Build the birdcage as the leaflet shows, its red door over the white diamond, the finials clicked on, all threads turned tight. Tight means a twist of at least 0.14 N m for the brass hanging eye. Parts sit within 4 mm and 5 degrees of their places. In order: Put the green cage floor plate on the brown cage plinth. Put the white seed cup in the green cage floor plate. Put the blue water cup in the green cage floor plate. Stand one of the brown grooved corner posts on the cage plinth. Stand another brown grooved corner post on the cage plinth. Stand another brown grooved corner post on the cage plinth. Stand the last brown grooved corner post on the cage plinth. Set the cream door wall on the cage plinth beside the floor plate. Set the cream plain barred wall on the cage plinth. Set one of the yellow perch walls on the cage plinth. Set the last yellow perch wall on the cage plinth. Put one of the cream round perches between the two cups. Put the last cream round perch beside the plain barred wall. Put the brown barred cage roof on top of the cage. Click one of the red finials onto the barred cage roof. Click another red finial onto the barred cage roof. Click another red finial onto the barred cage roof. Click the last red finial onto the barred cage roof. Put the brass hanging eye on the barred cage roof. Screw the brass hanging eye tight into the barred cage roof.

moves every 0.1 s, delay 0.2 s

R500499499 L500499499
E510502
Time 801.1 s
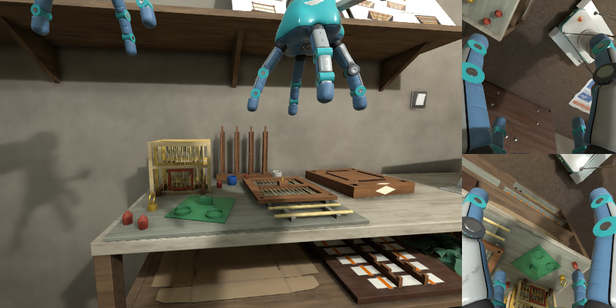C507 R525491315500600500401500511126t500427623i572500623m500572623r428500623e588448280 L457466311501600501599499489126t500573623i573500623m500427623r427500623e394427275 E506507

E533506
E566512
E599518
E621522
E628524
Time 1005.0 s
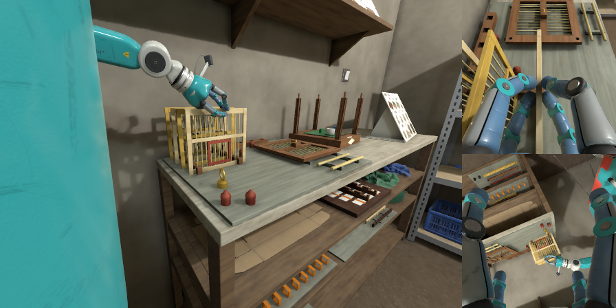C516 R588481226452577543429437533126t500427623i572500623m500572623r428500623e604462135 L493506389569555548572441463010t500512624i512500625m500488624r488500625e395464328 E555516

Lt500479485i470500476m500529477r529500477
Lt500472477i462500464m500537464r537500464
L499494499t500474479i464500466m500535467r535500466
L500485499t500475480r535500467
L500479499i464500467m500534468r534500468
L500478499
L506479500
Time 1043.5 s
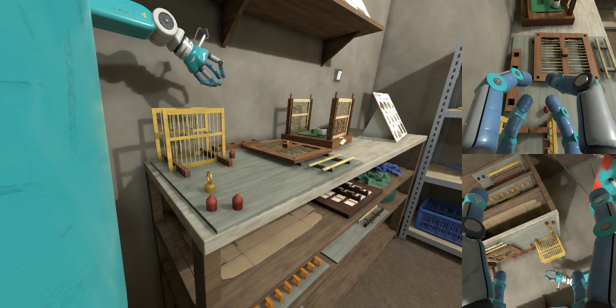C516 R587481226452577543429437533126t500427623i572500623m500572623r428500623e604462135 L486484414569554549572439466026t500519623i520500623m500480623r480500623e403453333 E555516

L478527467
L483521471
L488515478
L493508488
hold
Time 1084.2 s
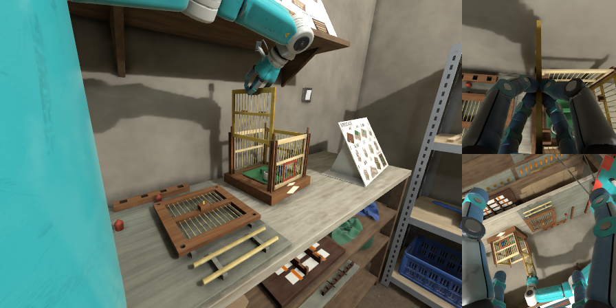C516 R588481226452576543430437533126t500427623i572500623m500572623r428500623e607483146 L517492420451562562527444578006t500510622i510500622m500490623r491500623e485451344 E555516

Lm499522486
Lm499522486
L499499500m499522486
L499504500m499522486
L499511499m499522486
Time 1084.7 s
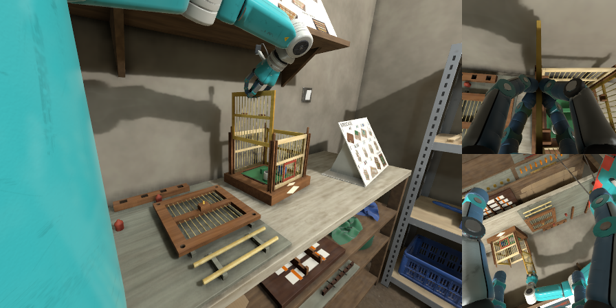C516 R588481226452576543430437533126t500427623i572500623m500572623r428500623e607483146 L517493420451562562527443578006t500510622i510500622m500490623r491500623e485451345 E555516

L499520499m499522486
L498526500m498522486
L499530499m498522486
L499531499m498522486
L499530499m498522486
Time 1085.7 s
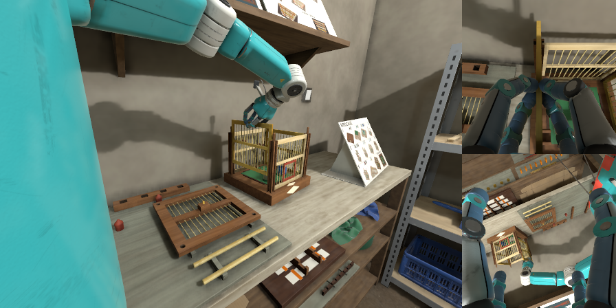C516 R588481226452576543430437533126t500427623i572500623m500572623r428500623e607483146 L517521420451562562527444578006t500510622i510500622m500490623r491500623e487464347 E555516

L499520499m498522486
L499515499m498522486
L499507500m498522486
Lm498522486
L499499499m498521487
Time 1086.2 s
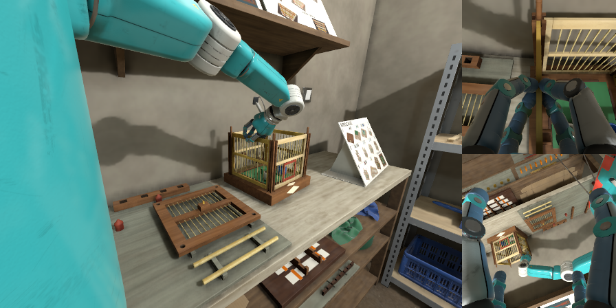C516 R588481226452576543430437533126t500427623i572500623m500572623r428500623e607483146 L517533420451562562527443578005t500510622i510500622m500490623r491500623e489472347 E555516

Lm498521487
Lt500489494i484500490m499517491r517500490
Lt500496498i494500497m499506497r506500497
Lt500501500i501500500m500499500r499500500
Lt500502500i502500500m500498500r498500500
Lt500503500i503500500m500497500r497500500
Lt500504500i504500500m500496500r496500500
Lt500513500i513500500m500487499r487500500
Lr487500499
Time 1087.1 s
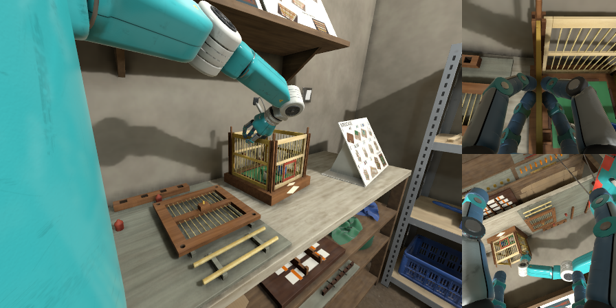C516 R588481226452576543430437533126t500427623i572500623m500572623r428500623e607483146 L517533420451562562527444578013t500513623i514500623m500487624r487500623e489472347 E555516

Lt500507500i508500500m500491500r491500500
Lm500497500r497500500
L499496500
L499485500
L500473497
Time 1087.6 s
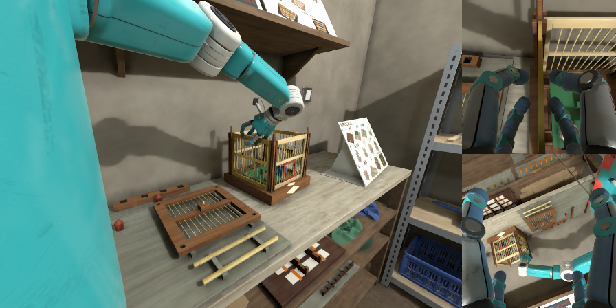C516 R588481226452576543430437533126t500427623i572500623m500572623r428500623e607483146 L517533420451562562527444578034t500524623i524500623m500476623r476500623e489472347 E555516

L504468485
L506470471
L503476460e490466498
L499484452e489470498
L498493448500499501500
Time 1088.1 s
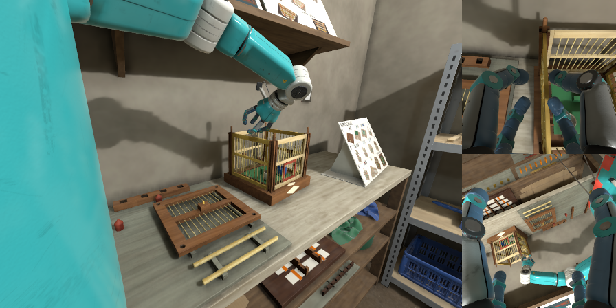C516 R588481226452576543430437533126t500427623i572500623m500572623r428500623e607483146 L519520412452562562527443578034t500524623i524500623m500476623r476500623e486462347 E555516

L500501447
L502508448
L504511448
L505513448498500498500
L505516449495500497500
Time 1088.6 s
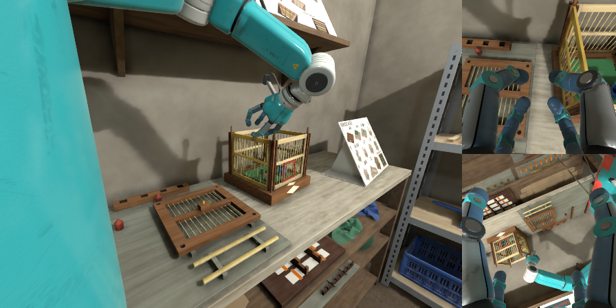C516 R588481226452576543430437533126t500427623i572500623m500572623r428500623e607483146 L519520384451561562527443578034t500524623i524500623m500476623r476500623e482451346 E555516

L503519451492500495500
L502522454490500493500e505503499
L502524456488501492500
L502526458486501491500
L498528464484501490500
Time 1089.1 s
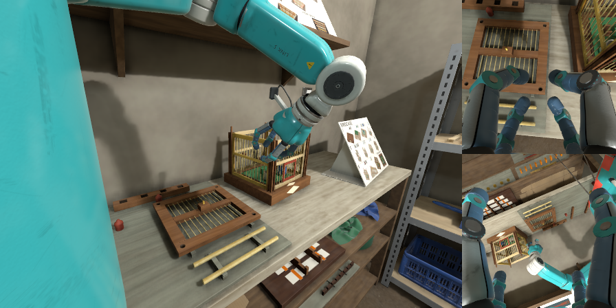C516 R588481226452576543430437533126t500427623i572500623m500572623r428500623e607483146 L522533354459575553523453585034t500524623i524500623m500476623r476500623e486452344 E555516

L494529470484501489500
L487533479485502489500
L482536486485502489500
L478539490485501489500
L477540490485501488500
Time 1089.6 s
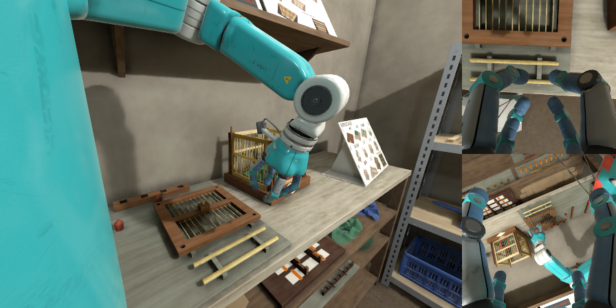C516 R588481226452576543430437533126t500427623i572500623m500572623r428500623e607483146 L518551339477593529519475595034t500524623i524500623m500476623r476500623e477460350 E555516

L478539488486502488500e470519509
L481536486487502489500
L485529487489501491500
L488522491491501494500
L493511495495501497500
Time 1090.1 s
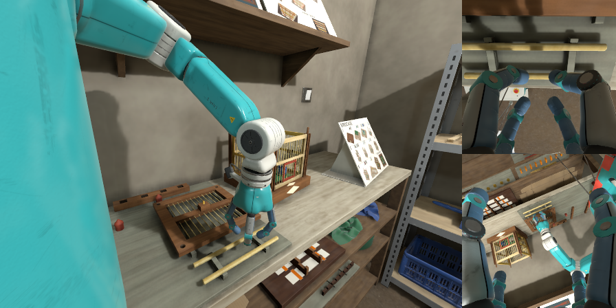C516 R588481226452576543430437533126t500427623i572500623m500572623r428500623e607483146 L508572332497600505518496598034t500524623i524500623m500476623r476500623e461471355 E555516

hold
L500499499
hold
hold
hold
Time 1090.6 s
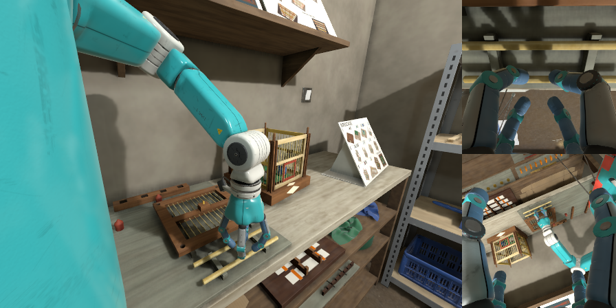C516 R588481226452576543430437533126t500427623i572500623m500572623r428500623e607483146 L507575331499600500519500598034t500524623i524500623m500476623r476500623e459473356 E555516

L502505500500499499500
L504512500
L503515500
L501514500
L499509499
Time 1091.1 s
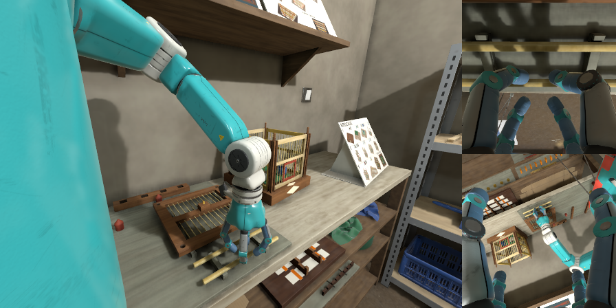C516 R588481226452576543430437533126t500427623i572500623m500572623r428500623e607483146 L508579331500600500518500598034t500524623i524500623m500476623r476500623e461475356 E555516

hold
hold
L500498500
Lt500496500i497500500m500504500r504500500
Lt500495500i496500500m500505500r505500500
Lt500495500i496500500m500505500
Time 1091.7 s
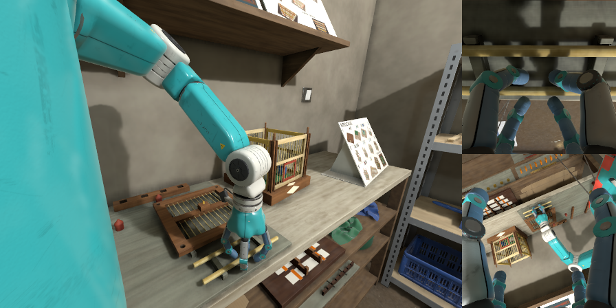C516 R588481226452576543430437533126t500427623i572500623m500572623r428500623e607483146 L508582331500600500518500598033t500523623i524500623m500477623r477500623e462478355 E555516

Lt500495500i496500500m500505500r505500500
Lt500495500i496500500m500505500r505500500
Lt500495500i496500500m500505500r505500500
Lt500495500i495500500m500505500r505500500
Lt500500499i495500500m500506500r505500500
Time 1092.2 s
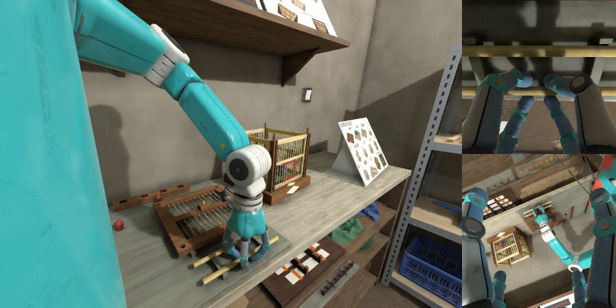C516 R588481226452576543430437533126t500427623i572500623m500572623r428500623e607483146 L508582331500600500518500598018t500515623i518500623m500484623r484500623e462478355 E555516

Lt500501499i495500500m500501499r500500499
Lt500499499i499500500m500502499r502500499
Lt500494499i495500498m500507497r507500497
Lt500492497i492500495m500510495r510500495
L499497499
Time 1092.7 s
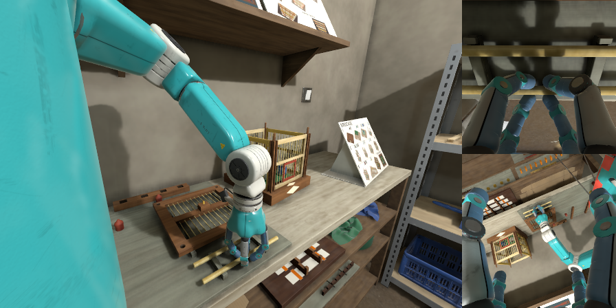C516 R588481226452576543430437533126t500427623i572500623m500572623r428500623e607483146 L508582331500600500518500598015t500514623i515500624m500486624r486500623e462478355 E555516

L499489499r509500496
L501481501m500508496
Re500500499 L508478506e500484500
L516478512
L524475518
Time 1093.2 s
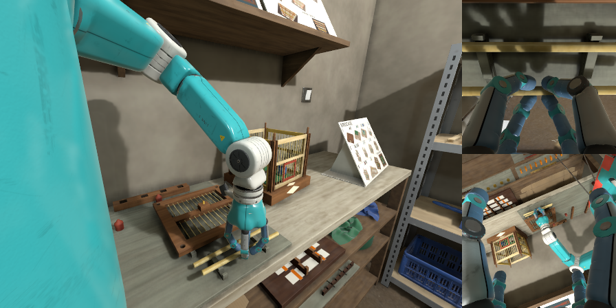C516 R588481226452576543430437533126t500427623i572500623m500572623r428500623e607483146 L509576332500600500518500598013t500513623i514500622m500487623r487500623e461473356 E555516

L529471521
L531469523
L532468523
L532468523
L531468523
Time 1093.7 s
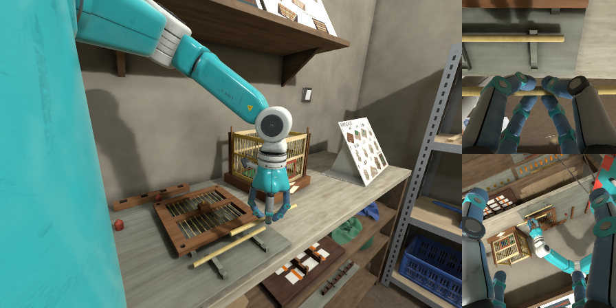C516 R588481226452576543430437533126t500427623i572500623m500572623r428500623e607483146 L523562343500600500518500598013t500513623i514500622m500487623r487500623e464468355 E555516

L531468523e517491495
L531468523500500499500e520492494
L531468524
L530468524500499500500
L530467524500498500500
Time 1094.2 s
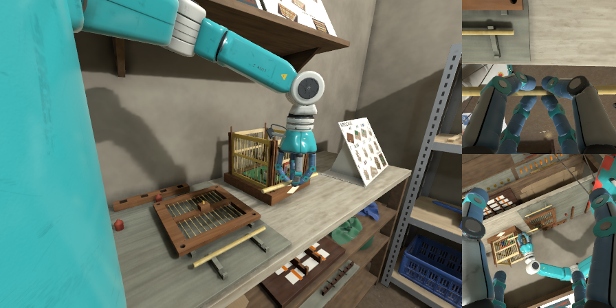C516 R588481226452576543430437533126t500427623i572500623m500572623r428500623e607483146 L543544357501600500518500598013t500513623i514500622m500487623r487500623e475463351 E555516

L529467524501498500500
L529466525501498500500
L526467525500498500500
L508473527
L490479529501499499500
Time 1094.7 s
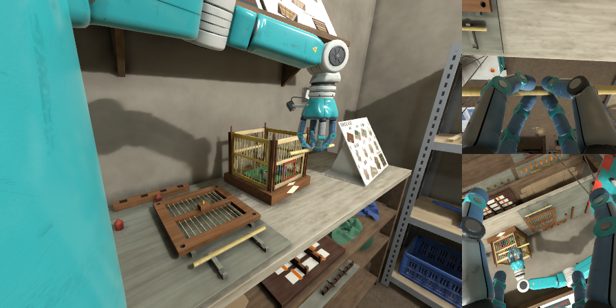C516 R588481226452577543430437533126t500427623i572500623m500572623r428500623e607483146 L557528369500600500515500599013t500513623i514500622m500487623r487500623e488462346 E555516

L481485526
L481490519i493501497m500508497r508501496
L489495510i493501497r508501496
L496498503i493501497r508501496
Li493501496r508501496
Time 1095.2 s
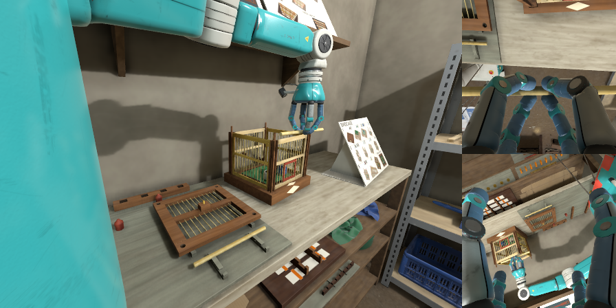C516 R588481226452576543430437533126t500427623i572500623m500572623r428500623e607483146 L552520382501600500514500599013t500513623i514500622m500487623r487500623e489462345 E555516

Li492501496r508501496
Li492501496r508501496 B501500500
Li493501497r508501496 B508500500
Li493501497r508502496 B522500500
Li493502497r508502496 B536500500
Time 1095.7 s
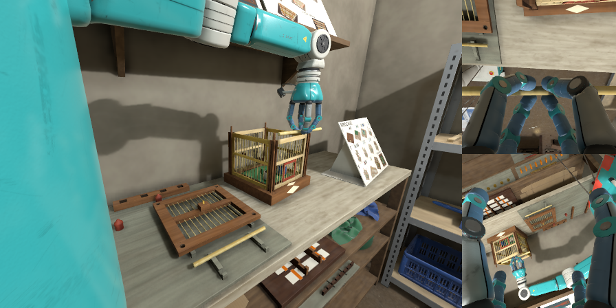C515 R588481226452577543430437533126t500427623i572500623m500572623r428500623e608483146 L552519382501600500514499599013t500513623i514500622m500487623r487500623e490462346 E555516

Li493502496r508502496 B546500501
Li493502496r508502496 B553500501
Li493502496r508502496 B554500501
Li493502497r508502496 B550500501
Li493502497r508502496 B541500501
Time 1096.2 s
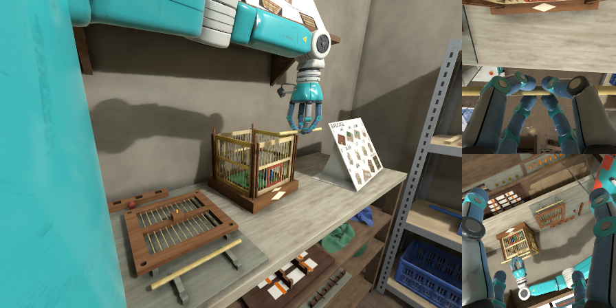C516 R588481226452576543430437533126t500427623i572500623m500572623r428500623e605483144 L552520382501600500514500599013t500513623i514500622m500487623r487500623e487462344 E555516

Li493502497r508502496 B528500501
Li493502497r508502496 B513500501
Li493502497r508502496
Li493502497r508502496
Li493502497r508502496
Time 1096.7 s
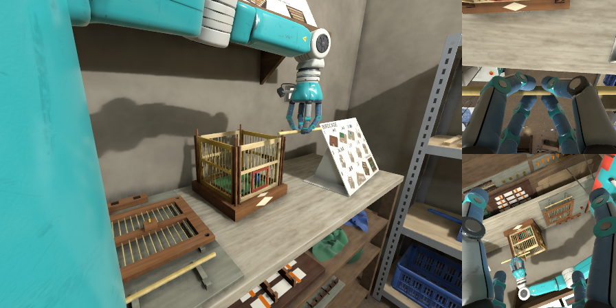C516 R587481226452576543430437533126t500427623i572500623m500572623r428500623e607483145 L552520382501600500514500599013t500513623i514500622m500487623r487500623e489462345 E555516

Li493502497r508502496
Li493502497r508502496
Li493502497r508502496
Li493502496r508502496
Li493502496r508502496
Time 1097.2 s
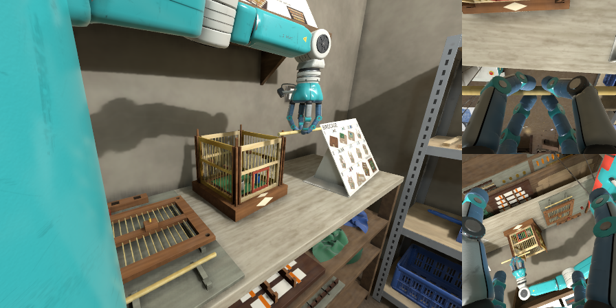C516 R588481226452576543430437533126t500427623i572500623m500572623r428500623e607483146 L552520382501600500514500599013t500513623i514500622m500487623r487500623e489462345 E555516

Li493502497r508502496
L497498501i493502497r508502496
L488497508i493502497r508502496
L478497518500499500500i493502497r508502496
L469497527500498500500i493502497r508502496
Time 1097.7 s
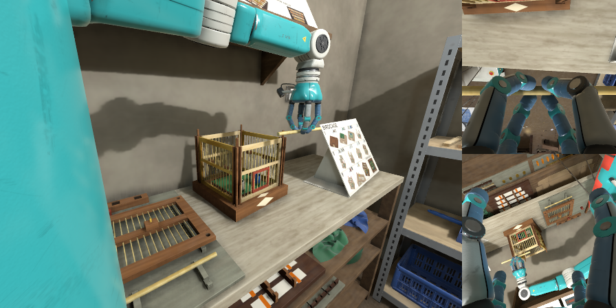C516 R588481226452576543430437533126t500427623i572500623m500572623r428500623e607483146 L550519384501600500514500599013t500513623i514500622m500487623r487500623e488462346 E555516

L463497532500497499500i493502497r508502496
L461500533i493502497r508502496
L461505531500499500500i493502496r508502496
L461513525500499500500i493502496r508502496
L461518518i493502497r508502496
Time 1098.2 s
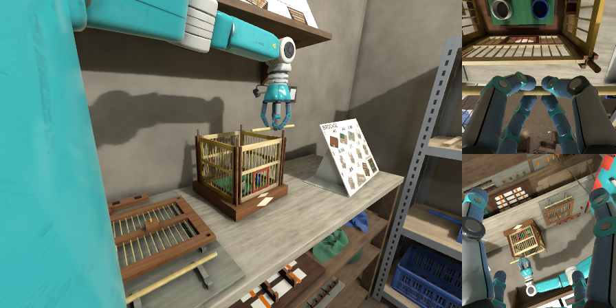C516 R588481226452576543430437533126t500427623i572500623m500572623r428500623e607483146 L531520400501600500510500599013t500513623i514500622m500487623r487500623e478463351 E555516

L465513511500499499500i493502497r508502496
L472505506501499499500i493502497r508502496
L484500502501499500500i493502497r508502496
Li493502497r508502496
L500499499i493502497r508502496
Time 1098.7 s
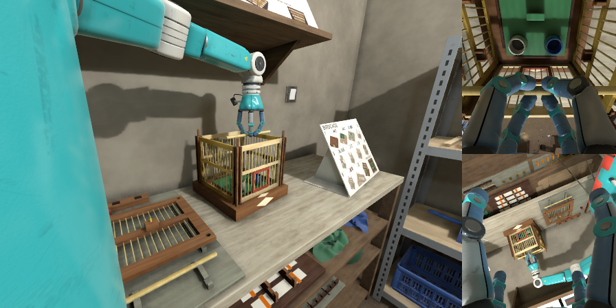C516 R588481226452576543430437533126t500427623i572500623m500572623r428500623e608483146 L515526407502600501508499600013t500513623i514500622m500487623r487500623e465464354 E555516

Li493502497r508502497
Li493502497r508502497
Li493502497r508502496
L499500499i493502497r508502496
L498504500500500499500i493502497r508502496
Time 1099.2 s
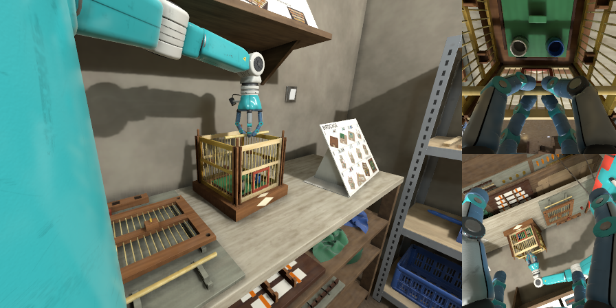C516 R588481226452576543430437533126t500427623i572500623m500572623r428500623e607483146 L515526407501600501508499600013t500513623i514500622m500487623r487500623e465464354 E555516

L498507500i493502497r508502496
L499507500i493502497r508502496
L499507500i493502496r508502496
L499507500i493502496r508502496
L499507499i493502497r508503496
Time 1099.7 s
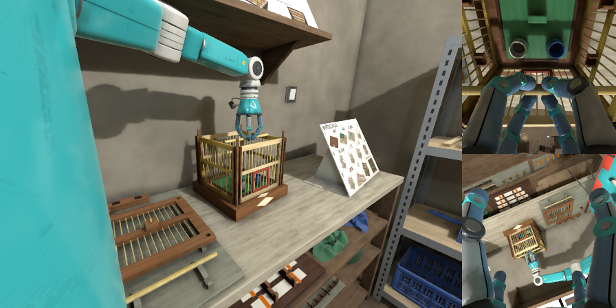C516 R588481226452576543430437533126t500427623i572500623m500572623r428500623e607483146 L515530407502600501508499600013t500513623i514500622m500487623r487500623e464466355 E555516

L499508499i493502497r508503496
L499508499i493503497r508503496
L500507500i493503497r508503496
L500507500i493503497r508503496
L500507499i493503497r508503496
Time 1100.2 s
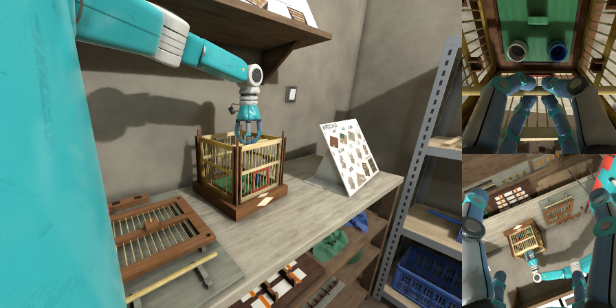C516 R588481226452576543430437533126t500427623i572500623m500572623r428500623e607483146 L515535407502600501508499600013t500513623i514500622m500487623r487500623e464468355 E555516

L499507499i493503497r508503496
L499507499i493503497r508503496
L499508500i493503497r508503496
L499508500i493503496r508503496
L499507500i493503496r508503496
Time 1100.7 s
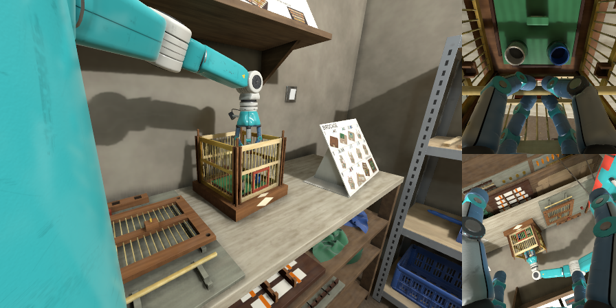C516 R588481226452576543430437533126t500427623i572500623m500572623r428500623e607483146 L515540407502600501508499600013t500513623i514500622m500487623r487500623e465471355 E555516

L500507499i493503496r508503496
L500507499i493503497r508503496
L499507499i493503497r508503496
L499508500i493503497r508503496
L499508500i493503497r508503496
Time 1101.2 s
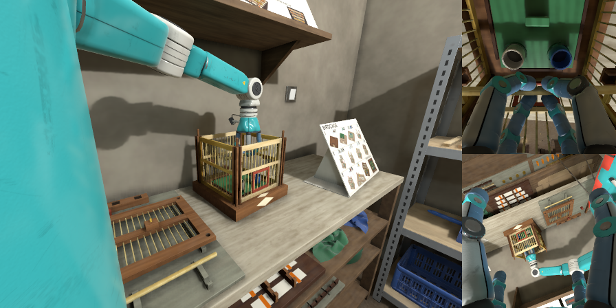C516 R588481226452576543430437533126t500427623i572500623m500572623r428500623e607483146 L515545407502600501508499600013t500513623i514500622m500487623r487500623e466473355 E555516

L499508499i493503497r508503496
L499510499i493503497r508503496
L500509499i493503497r508503496
L500504500i493503497r508503496
Li493503497r508503496
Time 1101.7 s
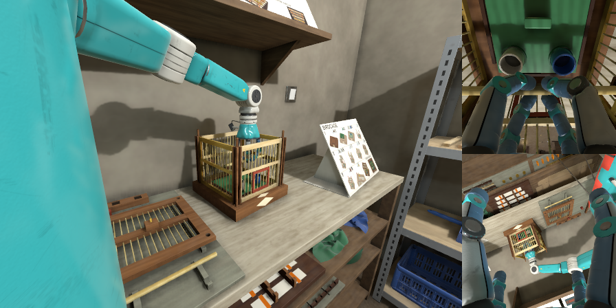C516 R588481226452576543430437533126t500427623i572500623m500572623r428500623e607483146 L515551407502600501508499600013t500513623i514500622m500487623r487500623e467477355 E555516

Li493503497r508503497
Li493503497r507503497
Li493503497r508503496
Lt500496498i495502498m500506497r506502497
Lt500498499i498501499m500502499r502501499
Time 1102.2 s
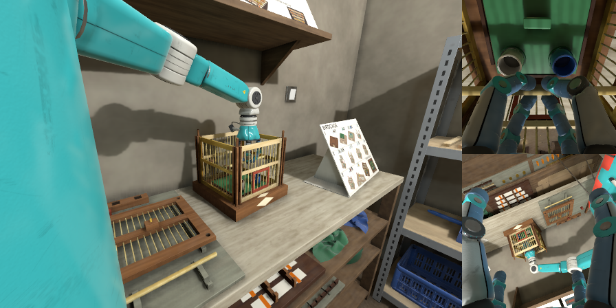C516 R588481226452576543430437533126t500427623i572500623m500572623r428500623e607483146 L515551407502600501508499600013t500513623i514500622m500487623r487500623e467477355 E555516

Lt500501500i501500500m500499500r499500500
Lt500502500i502500500m500498500r498500500
Lt500503500i503500500m500497500r497500500
Lt500504500i504500500m500496500r496500500
Lt500509500i510500500m500489500r490500500
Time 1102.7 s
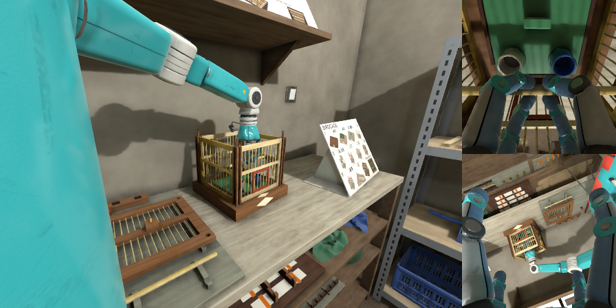C516 R588481226452576543430437533126t500427623i572500623m500572623r428500623e607483146 L515551407502600501508499600017t500516623i516500623m500485624r484500623e467477355 E555516

Lt500507500i508500501m500492500r492500500
Li504500501
Lr498500500
hold
hold
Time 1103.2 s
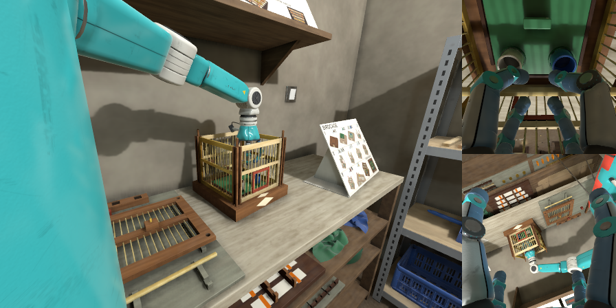C516 R588481226452576543430437533126t500427623i572500623m500572623r428500623e607483146 L515551407502600501508499600034t500524623i524500623m500476624r476500623e467477355 E555516

hold
hold
hold
L499498499
hold
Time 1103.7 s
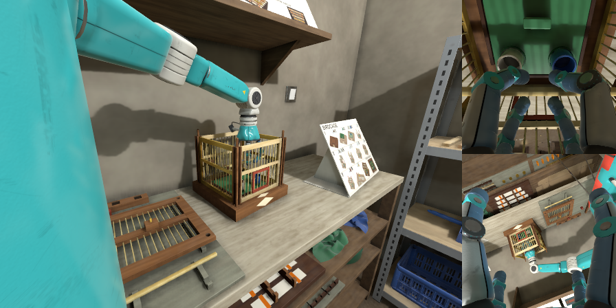C516 R588481226452576543430437533126t500427623i572500623m500572623r428500623e607483146 L515551407502600501508499600034t500524623i523500624m500476624r476500623e467477355 E555516

hold
L499497500
L499493500
L500488500
L500486499
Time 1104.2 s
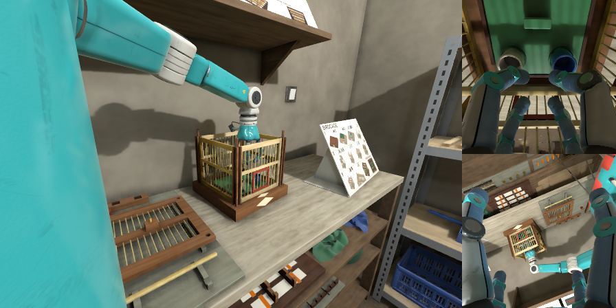C516 R588481226452576543430437533126t500427623i572500623m500572623r428500623e607483145 L515550407502600501508499600034t500524623i523500624m500476624r476500623e466476355 E555516

L499487499
L498491499
hold
hold
L500499500
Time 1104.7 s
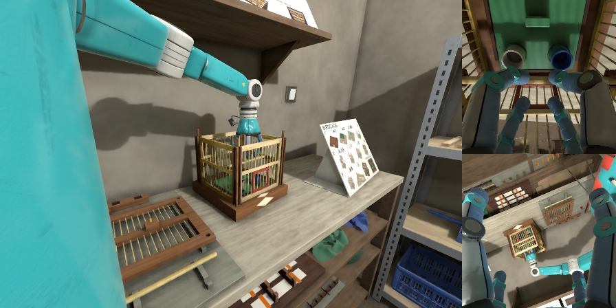C516 R588481226452576543430437533126t500427623i572500623m500572623r428500623e607483146 L515545407502600501508499600034t500524623i523500624m500476624r476500623e465474355 E555516

hold
hold
hold
hold
Le495506500
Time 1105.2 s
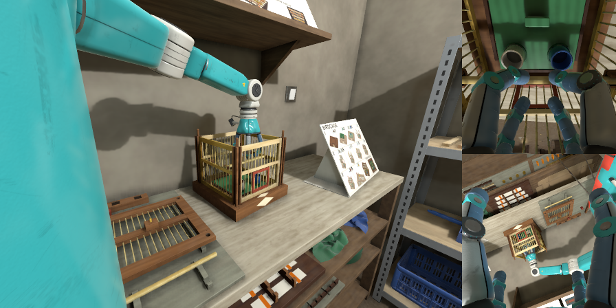C516 R588481226452576543430437533126t500427623i572500623m500572623r428500623e607483146 L515545407502600501508499600034t500524623i523500624m500476624r476500623e466474355 E555516

Re499500500 Le494511501
Le492514501
Re499500500 L499499500e495513501
Le496515499
Le497514499
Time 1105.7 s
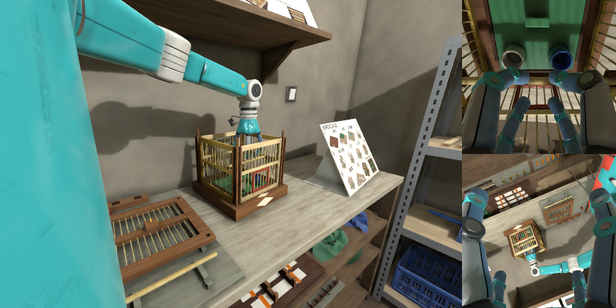C516 R588481226452576543430437533126t500427623i572500623m500572623r428500623e607483145 L515545407502600501508499600034t500524623i523500624m500476624r476500623e464478355 E555516

Le497512499
Le498512499
L500498499e499509499
Le499506499
hold
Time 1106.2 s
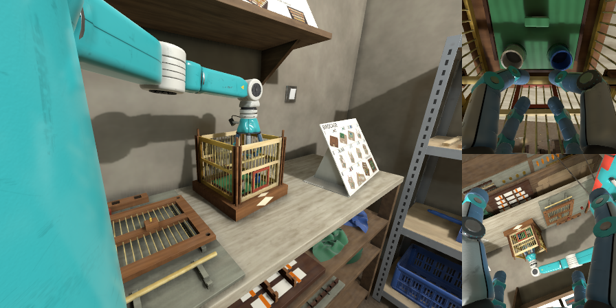C516 R588481226452576543430437533126t500427623i572500623m500572623r428500623e607482146 L515545407502600501508499600034t500524623i523500624m500476624r476500623e463484355 E555516

hold
hold
hold
L500485500
L502470500
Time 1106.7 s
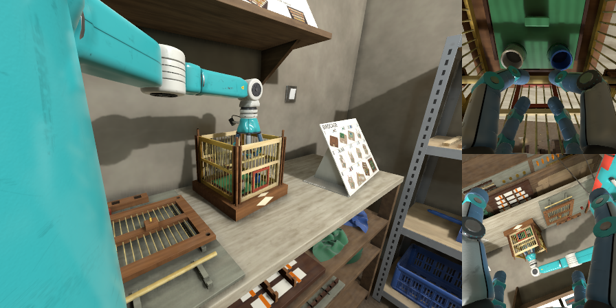C516 R588480226452576543430437533126t500427623i572500623m500572623r428500623e607482146 L515545407502600501508499600034t500524623i523500624m500476624r476500623e463485355 E555516

L504458498500501500500
L505454494
L505460481500502500500
L506470466
L505484455500501500500
